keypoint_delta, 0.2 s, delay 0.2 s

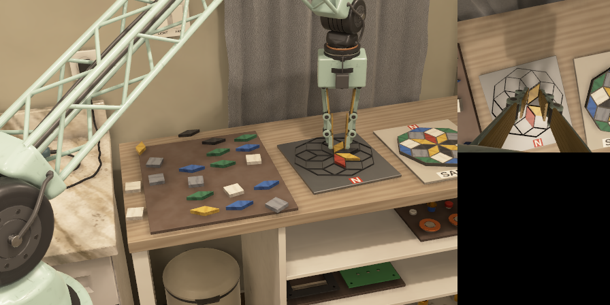R 253 749 1430, 0 100 0, 99 0 -12, 31. Camera 792, -3 48 88, 100 6 0

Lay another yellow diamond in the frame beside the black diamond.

R495483501495500501507500500
